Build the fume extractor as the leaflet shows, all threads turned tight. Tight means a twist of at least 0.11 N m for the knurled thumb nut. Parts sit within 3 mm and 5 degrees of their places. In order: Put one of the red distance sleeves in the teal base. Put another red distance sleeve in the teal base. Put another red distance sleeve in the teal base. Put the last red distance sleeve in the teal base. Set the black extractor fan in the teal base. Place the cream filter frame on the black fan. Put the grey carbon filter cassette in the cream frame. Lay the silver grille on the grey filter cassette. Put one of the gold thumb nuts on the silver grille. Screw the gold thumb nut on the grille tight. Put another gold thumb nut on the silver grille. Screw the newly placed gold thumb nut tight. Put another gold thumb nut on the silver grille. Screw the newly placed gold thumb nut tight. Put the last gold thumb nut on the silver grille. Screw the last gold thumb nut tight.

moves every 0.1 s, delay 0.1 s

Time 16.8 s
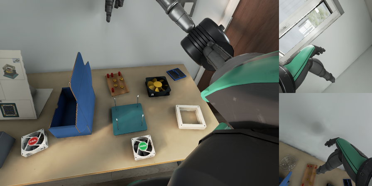C548 R467555407473596496485500599090t515493624i523596626m506601625r490540567l478539560e543545336 L353456236444486582577528557096t515512623i521394624m504394625r487393622l472396602e394553233 E461546

R501547500t500512500i500489500m500488500
R500553500t500512500i500489500m500488500
R501554500t500512500i500489500m500488500
R501555499t500511500i500488500m500488500
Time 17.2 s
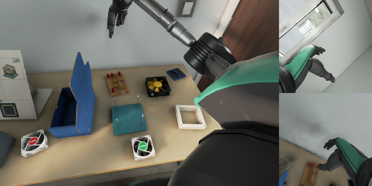C548 R467574407473596496485500599059t515509624i524581626m506585625r490540566l478539560e547553334 L353456236444486582577528557096t515512623i521394624m504394625r487393622l472396602e394553233 E461546

R501555499501500500500t500510500i500488500m501488500e508517493
R500555500t500510500i500494500m501488500e506515493
R501554500t500510500i500494500m500495500
R500552499t500503500m500495500
